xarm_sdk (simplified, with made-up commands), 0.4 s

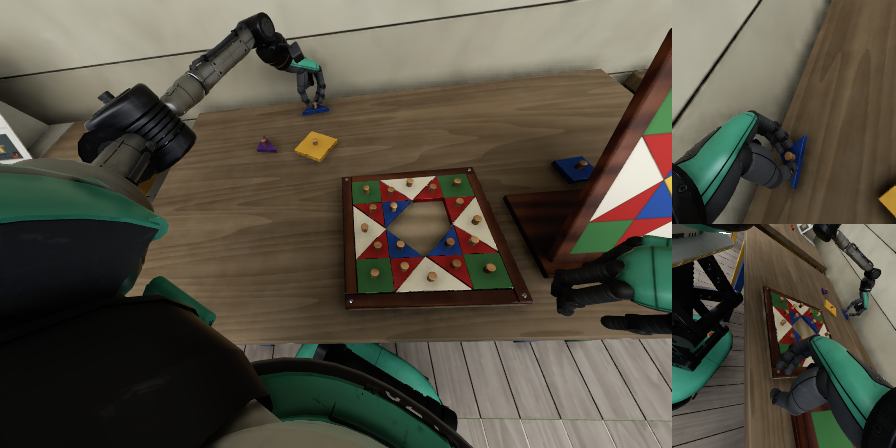R 335 -176 86, 0 0 -100, 4 100 0, 28, tips 15 25 124, 24 68 125, 6 68 125, -10 40 66, -21 39 60. L 686 452 33, 0 -1 -100, -97 25 0, 20, tips 15 -29 124, 24 -63 125, 6 -64 125, -10 -40 66, -22 -39 60. Base. Head 30 48. Camera 158 39 401, 41 33 -85, 48 -87 -11
right.set_servo_cartesian([335.3, -175.9, 86.0, 179.8, -0.2, 177.8])
right.set_gripper_position(250)
right.move_thumb(15.1, 24.8, 124.3)
right.move_index(24.1, 67.8, 124.9)
right.move_middle(6.2, 68.3, 124.9)
right.move_ring(-10.0, 40.4, 66.4)
right.move_little(-21.0, 39.4, 59.6)
left.set_servo_cartesian([685.9, 452.5, 33.3, -179.8, -0.3, -104.2])
left.set_gripper_position(173)
left.move_thumb(15.3, -28.9, 124.2)
left.move_index(23.5, -63.3, 125.5)
left.move_middle(6.3, -63.5, 125.1)
left.move_ring(-10.1, -40.2, 66.2)
left.move_little(-21.5, -38.8, 59.6)
base.move(0.0, 0.0, 0.0)
head.move(29.6, 47.6)

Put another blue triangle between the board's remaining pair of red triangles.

right.set_servo_cartesian([335.4, -176.0, 86.1, 179.8, -0.2, 177.8])
right.move_thumb(14.8, 24.9, 124.3)
right.move_middle(6.2, 69.1, 124.9)
right.move_ring(-10.1, 40.4, 65.9)
right.move_little(-21.6, 39.1, 59.0)
left.set_servo_cartesian([685.7, 453.3, 26.6, -179.8, -0.3, -104.2])
left.set_gripper_position(51)
left.move_thumb(15.4, -35.3, 124.2)
left.move_index(23.6, -54.0, 125.6)
left.move_middle(6.3, -55.1, 125.2)
left.move_ring(-10.2, -40.3, 65.8)
left.move_little(-21.3, -38.7, 59.6)
